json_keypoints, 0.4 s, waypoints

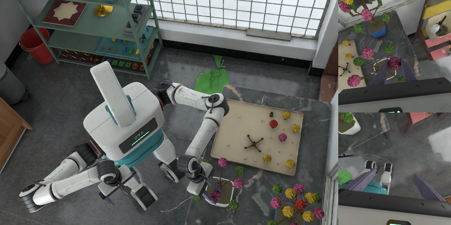R 300 -200 329, 0 0 -100, 0 -100 0, 128. L 556 76 282, 40 15 -90, 34 -94 0, 39. Base. Camera 865 -186 1671, -46 23 -85, 63 76 -14
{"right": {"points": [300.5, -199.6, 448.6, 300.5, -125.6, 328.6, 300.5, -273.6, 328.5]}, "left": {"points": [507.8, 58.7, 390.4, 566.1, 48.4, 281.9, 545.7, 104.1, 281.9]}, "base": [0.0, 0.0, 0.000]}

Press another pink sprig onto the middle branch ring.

{"right": {"points": [300.2, -199.5, 448.7, 300.2, -125.3, 328.8, 300.2, -273.3, 328.6]}, "left": {"points": [507.6, 59.7, 381.5, 559.3, 67.0, 272.9, 552.2, 86.4, 272.8]}, "base": [-0.2, 0.0, 0.000]}
